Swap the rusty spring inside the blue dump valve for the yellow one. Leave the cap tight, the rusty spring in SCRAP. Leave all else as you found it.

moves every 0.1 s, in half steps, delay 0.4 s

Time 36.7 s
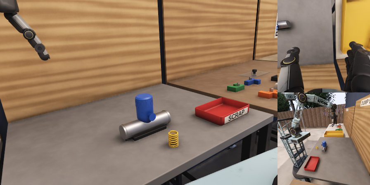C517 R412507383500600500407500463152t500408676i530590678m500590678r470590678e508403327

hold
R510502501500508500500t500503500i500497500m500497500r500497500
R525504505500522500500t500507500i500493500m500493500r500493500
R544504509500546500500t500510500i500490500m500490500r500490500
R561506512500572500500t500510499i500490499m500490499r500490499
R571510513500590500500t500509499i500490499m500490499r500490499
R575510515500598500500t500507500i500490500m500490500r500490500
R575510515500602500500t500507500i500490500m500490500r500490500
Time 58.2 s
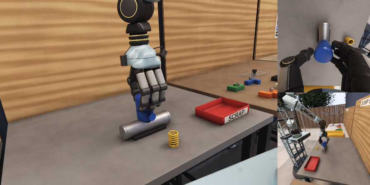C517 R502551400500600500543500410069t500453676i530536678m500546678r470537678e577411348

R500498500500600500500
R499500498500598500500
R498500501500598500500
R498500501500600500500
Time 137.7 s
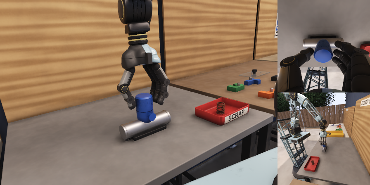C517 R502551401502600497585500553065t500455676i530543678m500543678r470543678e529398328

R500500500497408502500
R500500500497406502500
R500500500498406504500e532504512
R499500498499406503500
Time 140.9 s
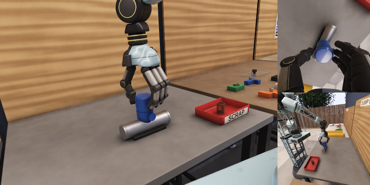C517 R501551401502600498582497443064t500455676i530543678m500543678r470543678e584418354

Rt500504500i500496500m500496500r500496500e518516509
Rt500508500i500492500m500492500r500493500e519518511
R500500500500502500500t500511500i500490500m500490500r500490500e517516511
R500500500t500512500i500489500m500488500r500488500e517516511
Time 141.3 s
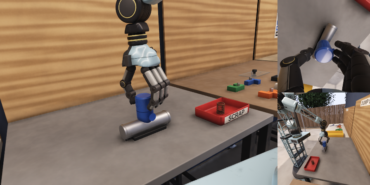C517 R501551401502600498582497443064t500455676i530543678m500543678r470543678e584418354

R502502499500504500500t500499500i500488500m500500499r500488500e517518511
R502502499500514500500t500499499i500488500r500488500e517516511
R500502500500530500500t500499499i500488500r500489500
R500500500502558499500t500501499i500493500r500493500
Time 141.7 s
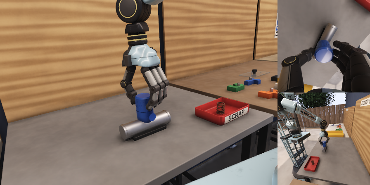C517 R501551401502600498582497443054t500460676i530536678m500538679r470537678e588422356

R499498498502582499500t500513497i500498498m500494499r500498498e460462476
R497498499502594499500t500524494i500495497m500488498r500492496
R498500501501600497500t500532490i500489495m500483497r500488495
R499498498502600496500i500488495r500487495
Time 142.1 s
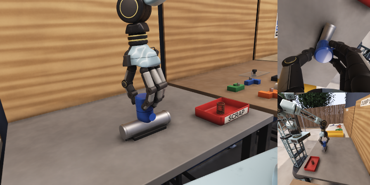C517 R502551401501600497575497434055t500460676i530522678m500538678r470523678e590424358

R498498497503600498500t500530490i500486495m500481496r500485495
R498498497503600498500e450468471
R497498499502602499500i500487495
R497498499502600499500
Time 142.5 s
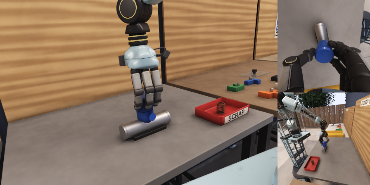C517 R501551401501600497520497402050t500464675i530520677m500537678r470523677e581415353

R497498499502600496500
R496498501502600496500
R496498501502600496500
R497498502502600496500
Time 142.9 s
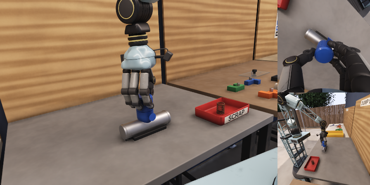C517 R502551401501600497449498414049t500464675i530519677m500537678r470522677e570408347

R497498502502600496500
R497498502502602496500
R498498504502600496500e462490487
R498498504501598494500t500531489i500489496
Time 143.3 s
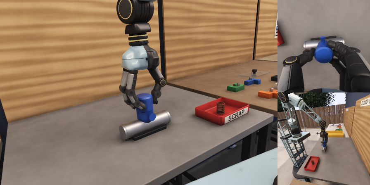C517 R502552401501600497408500462049t500464676i530519677m500536677r470522677e560404342

R498498504501596494500
R499498506501596494500
R501498504502596496500
R501498504501596497500
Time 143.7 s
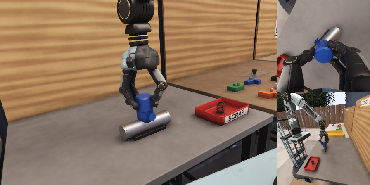C517 R502552401500600497409501542049t500463676i530519677m500536677r470521677e552401338

R501498504501596497500
R501498504499596496500
R502498503499596496500e477500494
R502498503501596497500
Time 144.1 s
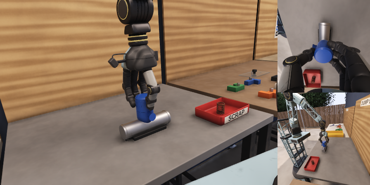C517 R502552401501600498459502591049t500463676i530518677m500536677r470521677e545399334

R502498503501596497500
R504498502499596498500
R504498502499596498500
R504498502501596497500i500490497
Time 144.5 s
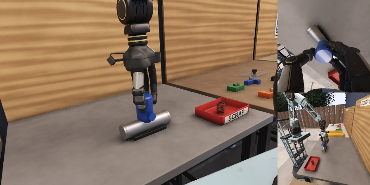C517 R502552401501600498527501596049t500463676i530518677m500536677r470521677e539398332

R504498502501580497500
R503498501499558498500
R504498499499542498500
R504498499499538498500
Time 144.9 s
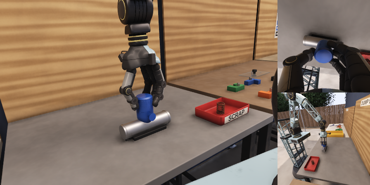C517 R502552401501600498583500556049t500463676i530518677m500536677r470521677e534398330

R504498499499540498500
R504498499499542498500i500494497m500481495r500484494
R505498497499544498500
R504498495500542500500i500498499r500481493
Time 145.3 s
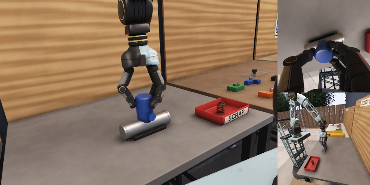C517 R502552401501600498599499513049t500463676i530518677m500536678r470522678e530398329

R504498495500532500500
Ri500501501m500480495
R504498495499508498500
hold
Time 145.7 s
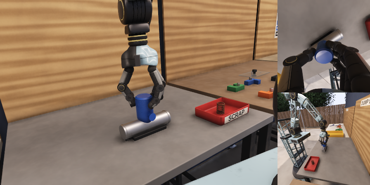C517 R502552402502600498600498490049t500464675i530514676m500537678r470525678e528398328

hold
Rt500527491m500481496r500482494
Rt500513497i500501500m500492498r500492497
Rt500499500i500501500m500500501r500500501
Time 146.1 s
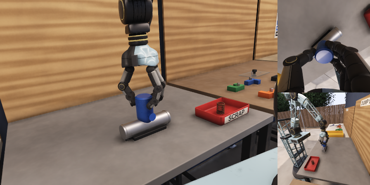C517 R502551402501600498597498475049t500464675i530512675m500537678r470525678e527398328

Rm500501500r500501500
R503500493
R503498493t500501499i500502500m500501499r500501499
R503486493t500500499i500503500m500502500r500502500
R503470493500500500500t500496500i500510501m500505500r500507500
R501452494t500492500i500519501m500509500r500513500
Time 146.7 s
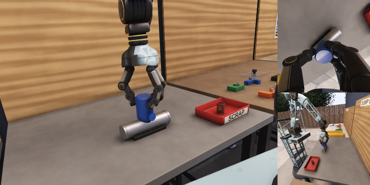C517 R502551402501600498597498474052t500462676i530512675m500538678r470526679e527398328

R501440497503500501500t500487500i500523501m500511500r500516500
R502426499t500486500i500528501m500512500r500515500
R502414499t500488500i500522501m500512500r500513500
R500410500501500502500t500489500i500517500m500512500r500512499
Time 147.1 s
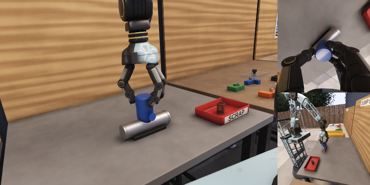C517 R502548401501600498596498473057t500459675i530517676m500540678r470529678e528397326

R499418498t500489500i500512500m500512500r500512499
R499438498t500492500i500508500m500508500r500509500
R500460500t500496500m500503500
R501482502t500500501m500499500
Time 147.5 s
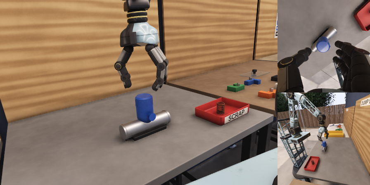C517 R502533401501600499596499472084t500446676i530547678m500554678r470547679e532392315

Rt500502500m500498500
R500500500m500497500
Rm500497500
Rm500497500
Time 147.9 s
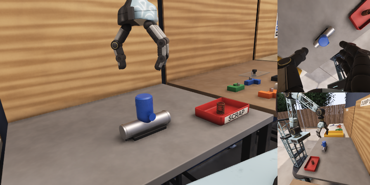C517 R502520401500600500596500472104t500436676i530558678m500564678r470558678e535390308

hold
Rm500498500
hold
hold
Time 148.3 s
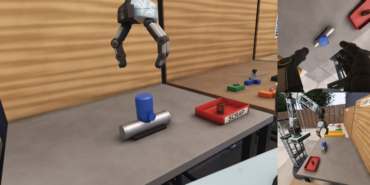C517 R502519401500600500596500472100t500438676i530559678m500562678r470559678e535390307

hold
hold
hold
hold
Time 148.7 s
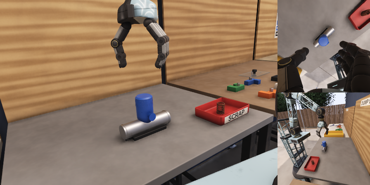C517 R502519401500600500596500472098t500438676i530559678m500560678r470559678e535390308

done
